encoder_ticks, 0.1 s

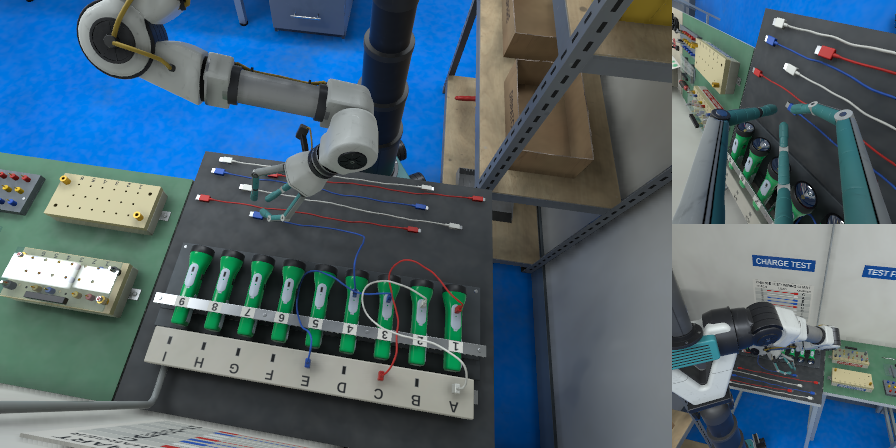R joints 19 59 -67 124 39 -116 13, 247 -420 864, -29 -57 -77, 53 58 -62, 25, tips 0 -19 200, 16 9 199, -17 9 200. Torso joints 519. Base. Camera 668 -429 1594, -39 17 -91, 40 92 0
2261,2720,1285,3460,2496,732,2197,25,0,-19,200,16,9,199,-17,9,200,519,0,0,2048

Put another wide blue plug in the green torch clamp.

2340,2677,1186,3362,2556,724,2137,25,0,-18,200,16,9,199,-17,9,200,518,0,0,2048
